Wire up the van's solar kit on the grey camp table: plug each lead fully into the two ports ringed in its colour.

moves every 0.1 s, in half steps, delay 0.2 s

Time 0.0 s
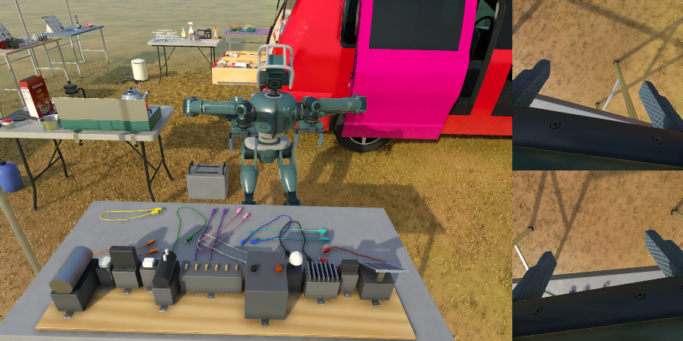C531 R490680585500600499599500511110e422637618 L569675595501600499599500510110e634633631

hold
R500494500 L500494500
R500482500e500482500 L500482500e500482500
R500464500e500464500 L500464500e500464500
R500454500e500456500 L500454500e500456500
R500450500e503456500 L500450500e499456501
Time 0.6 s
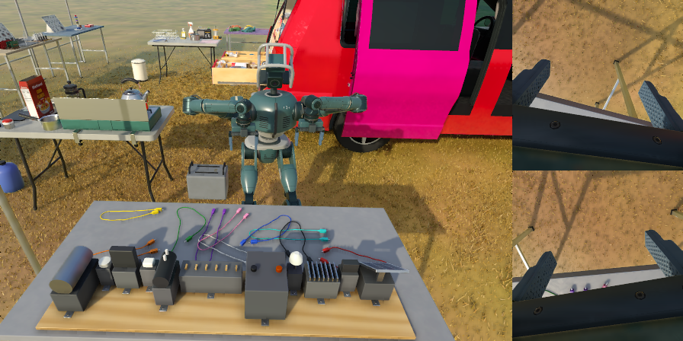C531 R490677585500600499599500511110e422635618 L569672595501600500599500510110e634632631

R500454500e500460500 L500456500e499458501
R500462500e500462500 L500462500e500462500
R500470500e500464500 L500468500e501464499
R500480500e497470500 L500480500e501472499
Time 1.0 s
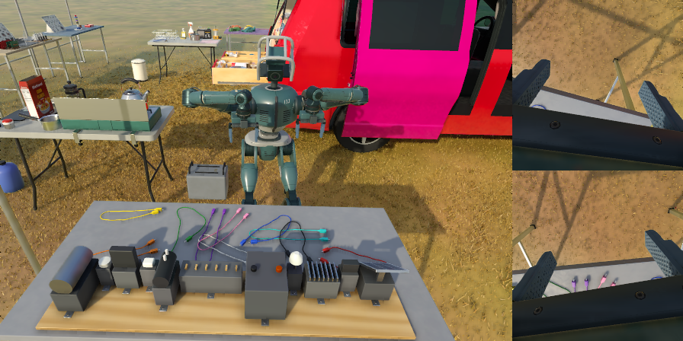C531 R490666585501600499599500511110e423625618 L569662595500600499599500510110e634622631

hold
hold
hold
hold
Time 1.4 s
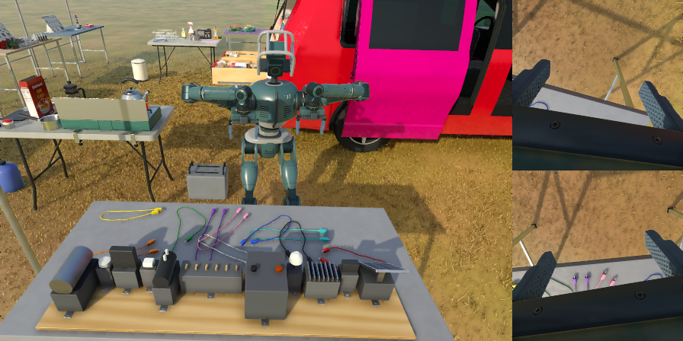C531 R490663585500600499599500511110e422619618 L569658595501600499599499510110e634616631

hold
R500500500500546500500 L500498500500454500500
R500500500500592500500 L500500500500408500500
R500500500500606500500e501482507 L500500500500394500500e497476511
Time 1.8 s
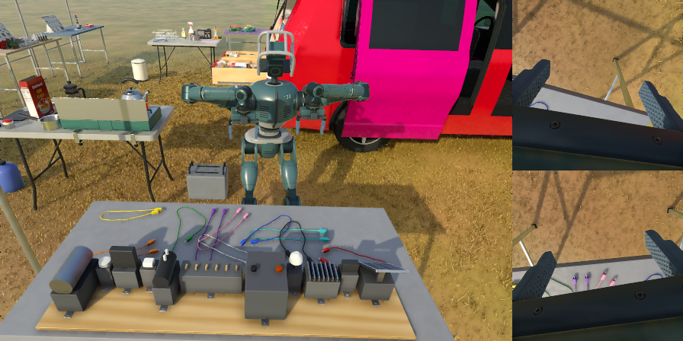C531 R490663585500600499600500506110e422620618 L569658595501600500599500515110e634616631

R500500500500606500500 L500500500500394500500
R501498501500608500500 L500498500500392500500
R501500501500608500460e502482509 L500500500500392500460e495476512
R500500500500608500460 L500500500500392500460
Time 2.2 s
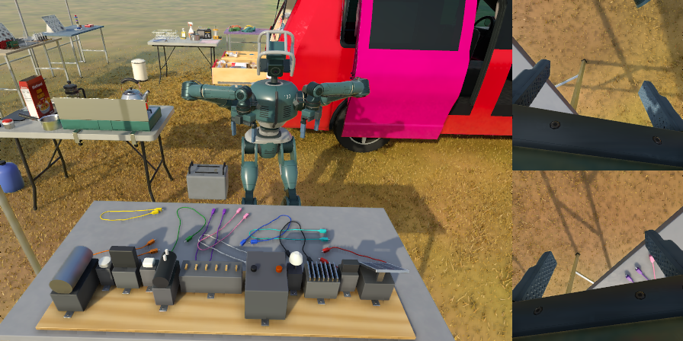C531 R490663585500600499574499432110e423617619 L569658595501600499558500581110e633612633

R500498500500608500460 L501502499499400501460
R500500500500606500460e504482510 L510510491500438506460
R501500499500606500460 L521520481499478511464e522514512
R503498500500608500460 L528528475498494515500
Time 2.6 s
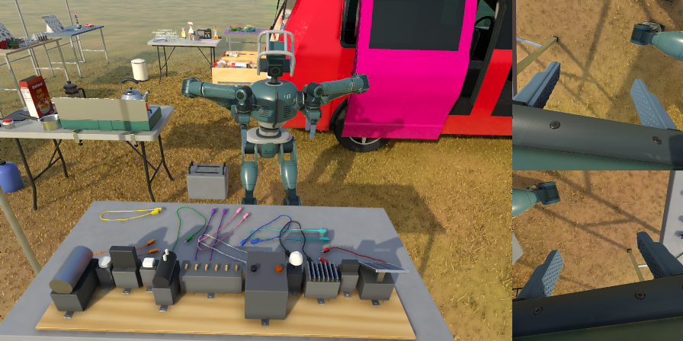C531 R490663585500600499501499400088e423613621 L569659594500600499486501599083e632608635

R500500500500608500468 L531532469496498517500
R500502500500608500500e505478512 L537538466496498520500
R500502497499600499500 L540542464496498522500
R503516489489568494500 L542544462495496524500
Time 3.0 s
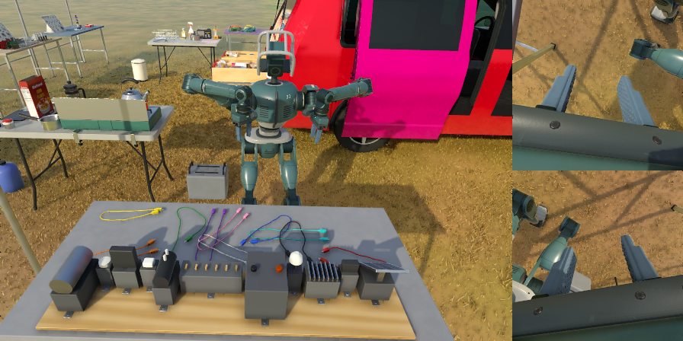C531 R490663585500600499427500431052e424609623 L576665588488599497481500598052e639613638

R501532477476532492500 L540544461493496522500
R500538473471514491500 L539542462495496521500
R501540472471512491500 L539544462495496521500
R501540472471512491500 L539546462493496522500
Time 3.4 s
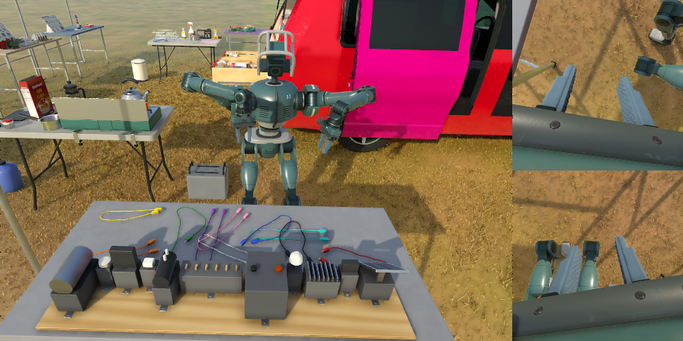C531 R490667581504599487405500468042e423608625 L585675580471595493478500598052e647624642

R503540473471512491500 L539546462495496524500
R503540473472512493500 L539546465495496521500
R503542473471512494500 L536548465495496521500
R501542475469512496500e494528487 L533546468495498521500
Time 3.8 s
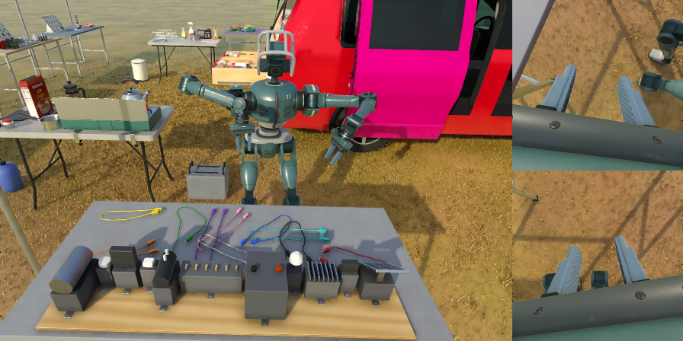C531 R491676575508593465403500477042e419612627 L593685572455588489475500597052e652634645

R500542476469512496500e497534481 L531544472495498518500
R500544479469512496500e501538477 L525544477495496515500
R502542485470512497500e503544473 L518540484495496515500
R502524490482508498500e501532483 L509524492
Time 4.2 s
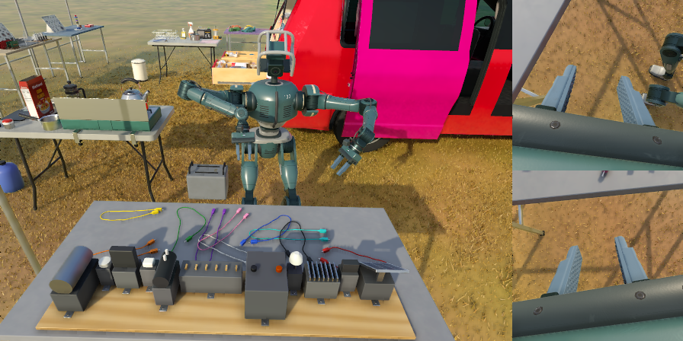C531 R491686570508583445401500486042e418617624 L600695565442580484474500596052e653642645

hold
hold
hold
R500500500
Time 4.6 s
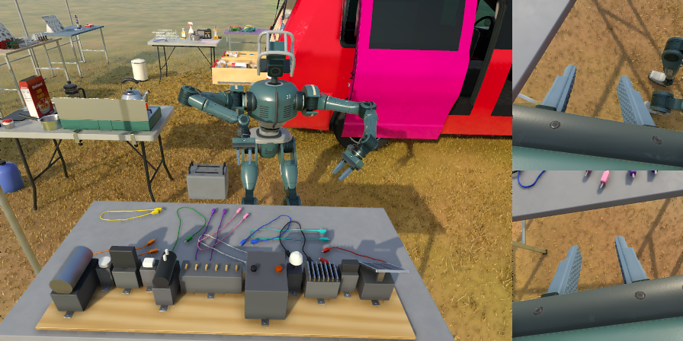C531 R492691569507577436401500490042e418624620 L602699563438577482472500596052e653646646

B502498500
B505495499
B509491498
B512487498
B515484498
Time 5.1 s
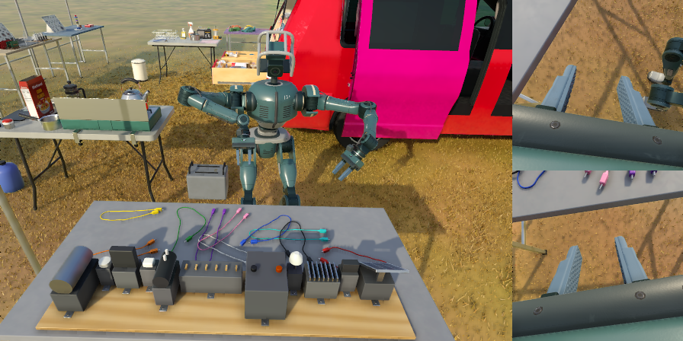C531 R491690568506577436401500490042e418623619 L601699562438577482472500596052e652646644

B518480497
B522477496
L499500499 B524475496
B527472496
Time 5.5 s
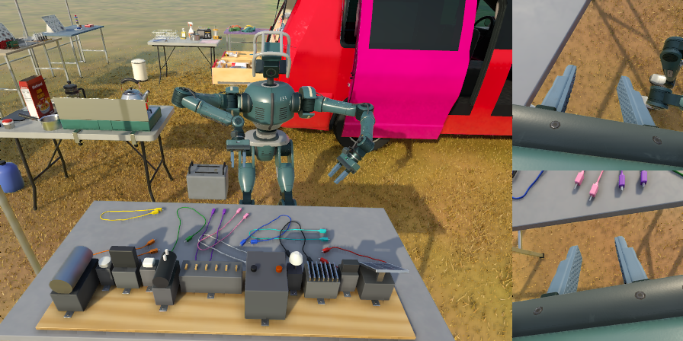C531 R484690561506577436400500491042e411623613 L594699555438577483473500596052e646646636

B529469495
B531467494
B532466494
B533464495
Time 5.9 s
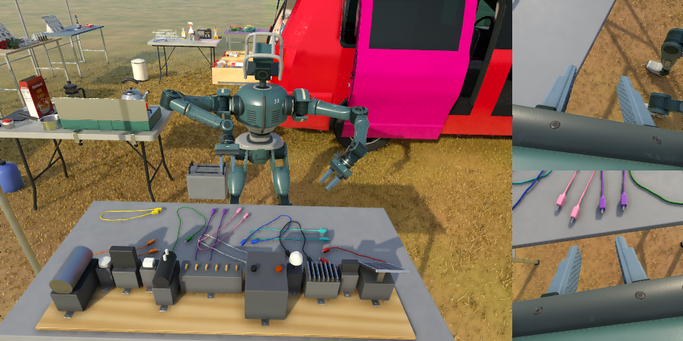C531 R471690549505577436400500492042e399623602 L581699541438577483475500597052e634646622

B535463495
B536462494
B536462493
B535462494
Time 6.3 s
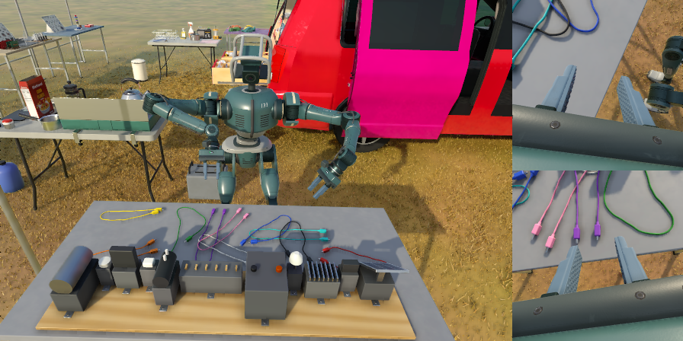C531 R454690533504577436400500494042e383623588 L564699524438577485476500597052e618646604

B535463494
B535463494
B534464494
B533465495
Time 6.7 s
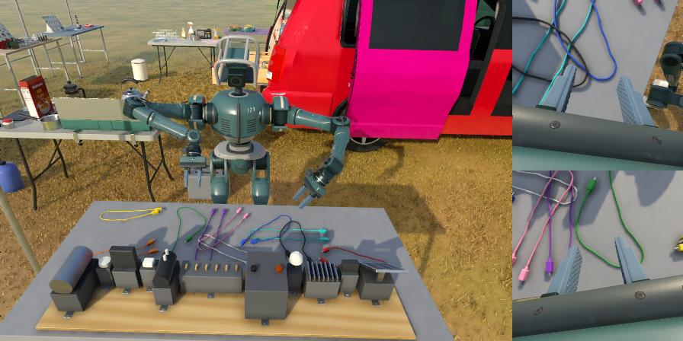C531 R436691517503577436400500496042e366623573 L545699505438577486478500598052e601646584

B531468495
B529470495
B526472495
B524474496
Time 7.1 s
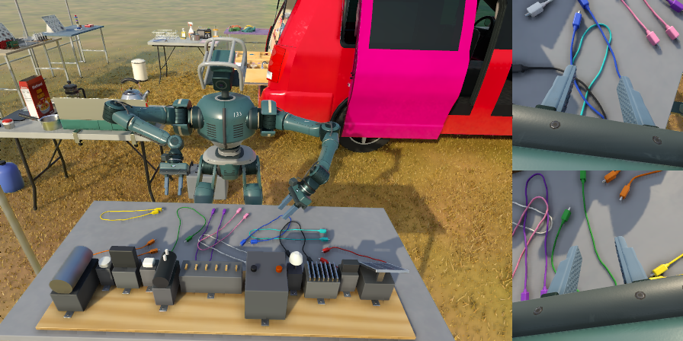C531 R419691503502577436400500497042e350623560 L528699489437577487480500598052e586645567

B521477497
B518481497
B515484497
B512487498
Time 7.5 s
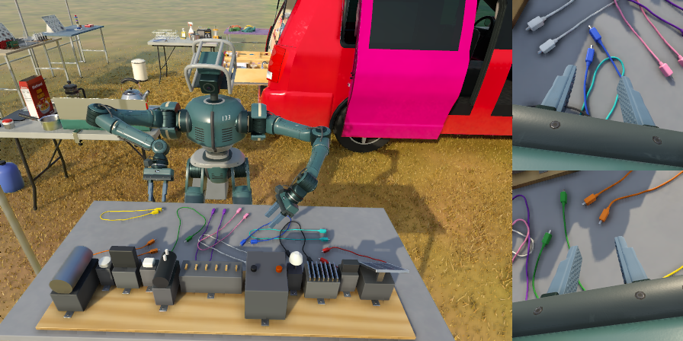C531 R406691492501577436400500499042e338623550 L515699477437577488481500598052e574645554

B509491499
B505495499
hold
hold
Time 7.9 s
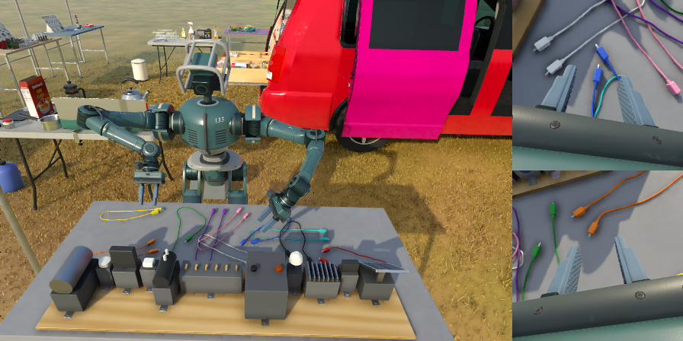C531 R399691487500577436400500499042e331623545 L509699471437577488482500598052e568646548

hold
hold
L499504501500500500467
L488520505
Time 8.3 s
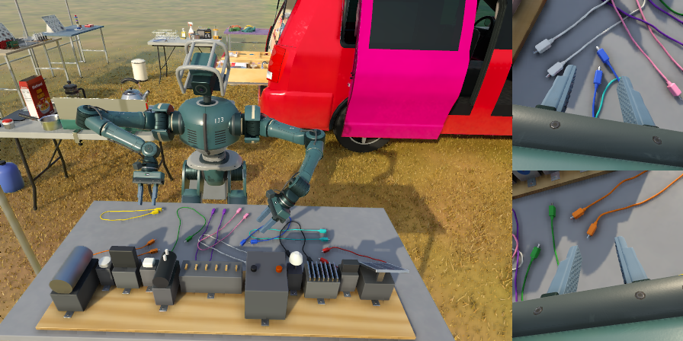C531 R399691487500577436400500499042e331623545 L508699471437577488482500598052e567646548

L481538509
L481552509
L487558506
L491554505500502500500
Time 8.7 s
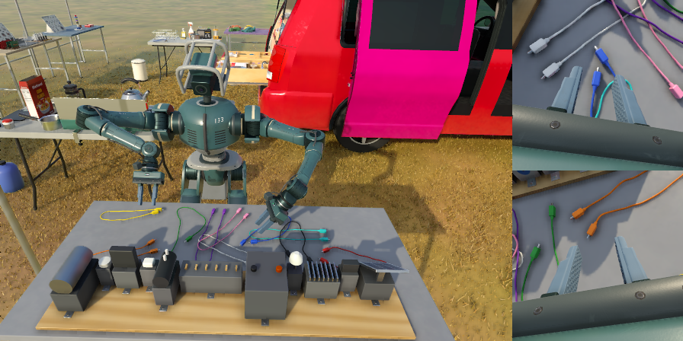C531 R399691487500577436400500499042e331623545 L506703471437577488482500598034e567647547

L494548503
L499538501
L500528500
L500514500
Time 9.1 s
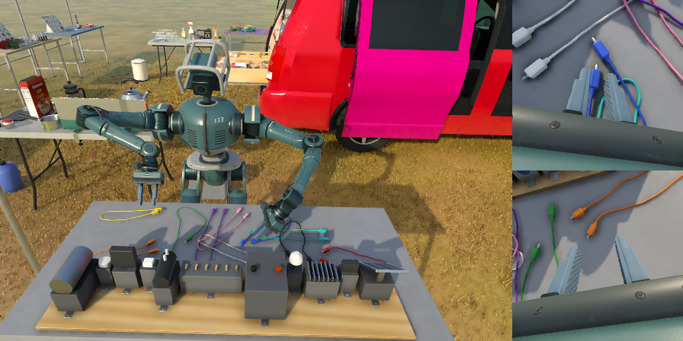C531 R399691487500577436400500499042e331623545 L504715472437577489483500598019e566652546

L500504500
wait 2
L500502500
L500506500
L500510500501500501500
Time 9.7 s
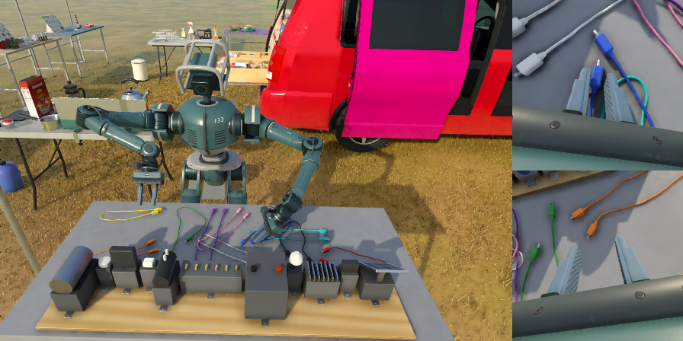C531 R399691487500577436400500499042e331623545 L504719472437577489483500598019e565653545

L500512500
L500512500
L500512500
L500500500
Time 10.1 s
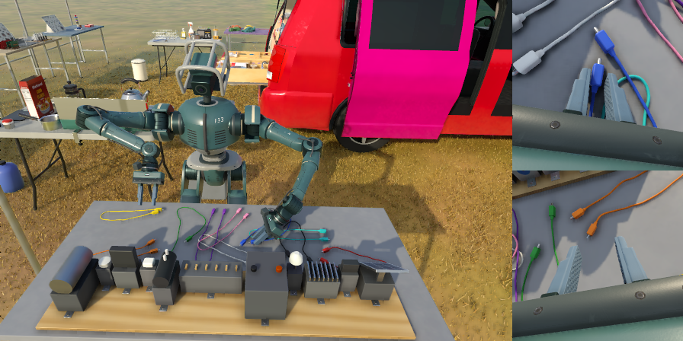C531 R399691487500577436400500499042e331623545 L504721472436576489482499598019e565655545

hold
hold
hold
hold
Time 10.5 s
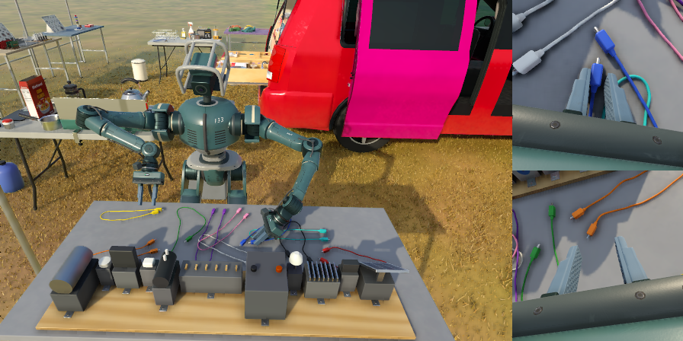C531 R399691487500577436400500499042e331623545 L504721472436576489482499598019e565655545

hold
hold
hold
L501500501500500500481
hold
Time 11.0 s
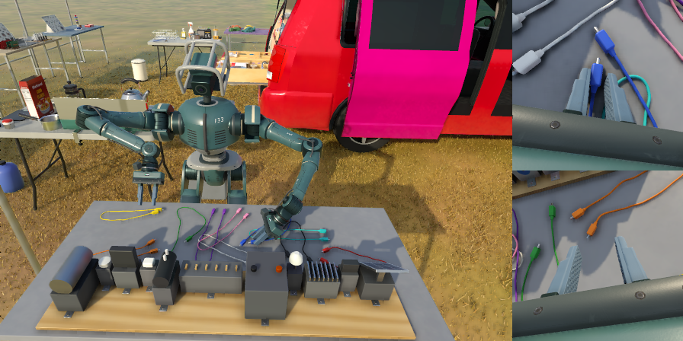C531 R399691487500577436400500499042e331623545 L504721472436576489483500598019e565655545

L500500500
hold
hold
hold
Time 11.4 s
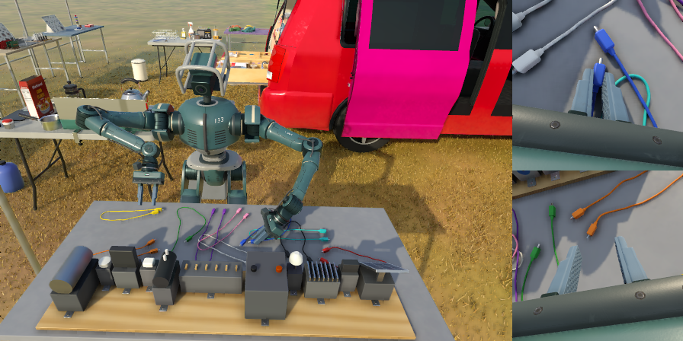C531 R399691487500577436400500499042e331623545 L504721473436576489483500598012e565655545

L500476500497500511500
L500450500495500524500
L500442500494496532500
L500442500495492534500
L501432499494484527500
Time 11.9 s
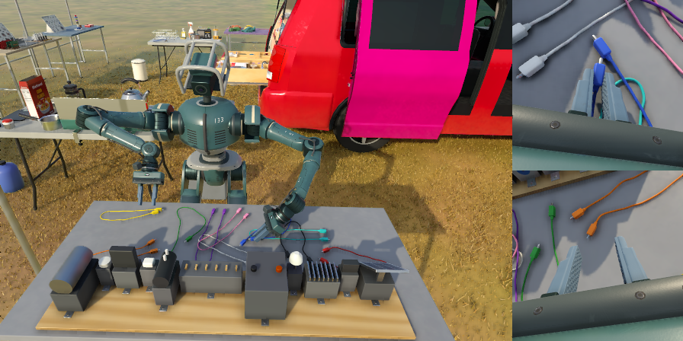C531 R399691487500577436400500499042e331623545 L504716473430570487482500598012e567655548

L501418499495478518500
L504404499497472508500
L506396497498470504500
L507392496499470501500
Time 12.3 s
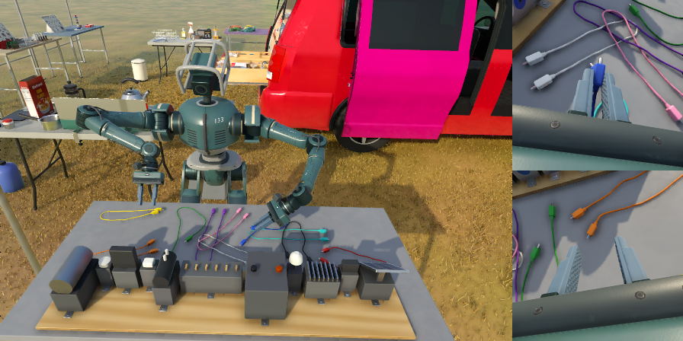C531 R399691487500577436400500499042e331623545 L504700473420555476472500596012e572654556

Re500500500 L507394496500470500500e514458533
L509394498504470496500
R499500501 L510394496506470492500
R486498505500506500500 L510396496506470492500
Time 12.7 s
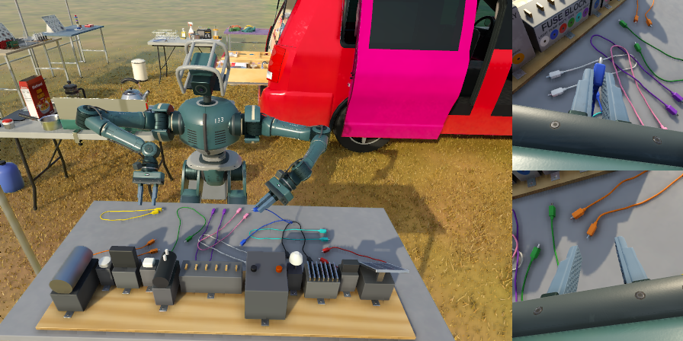C531 R399691487500577436400500500042e331623545 L506677472427553458450500587012e576646565

R473496509500512500500 L509394495504468496500
R464496511500514500500 L509392495499468501500
R457496512500518500500 L509392495493468507500
R454496515500520500500e473524527 L509392495491468508500e496468504
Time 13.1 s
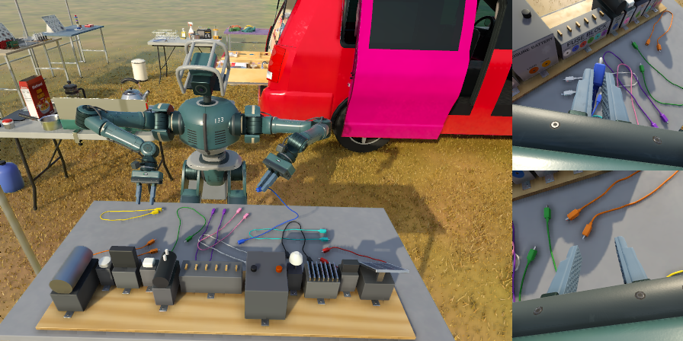C531 R396690488498577436400500504042e329624546 L508654472441559444431500573012e576638567

R451496517500520500500 L507390493490468509500
R450498516500520500500 L507388493488468508500
R451498515500520500500 L507390493490468507500
R451498515500520500500 L506390495488466505500
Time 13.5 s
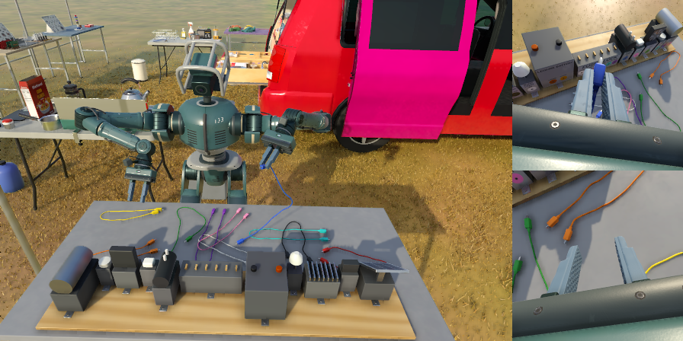C531 R386689491489577437402500518042e324628553 L510629471454551428416500554012e575632567

R451500515500520500500 L506390495488466505500e475444485
R453502513501520501500 L504390496487468504500
R455504513501518501500 L503392494487468504500
R458508511500516500500 L503402494489470502500
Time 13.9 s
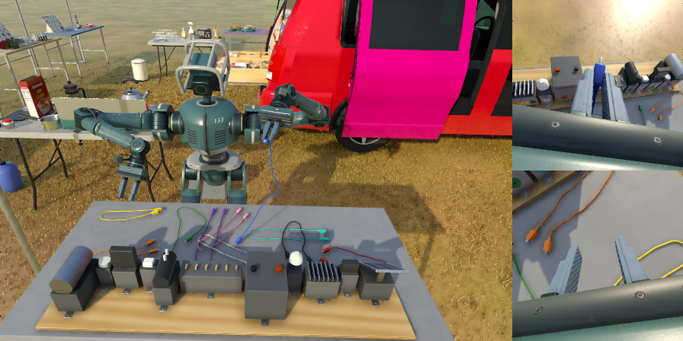C531 R375689494479577439406501533042e319631560 L512605470472543414405500531012e571621563

R464510511500516500500e488526519 L500410497490474501500
R473514509500514500500e495516510 L499424499490478501500
R483518505500510500500e500506503 L499440499492482500500
R491512502499506501500e500504497 L501468499e482476500
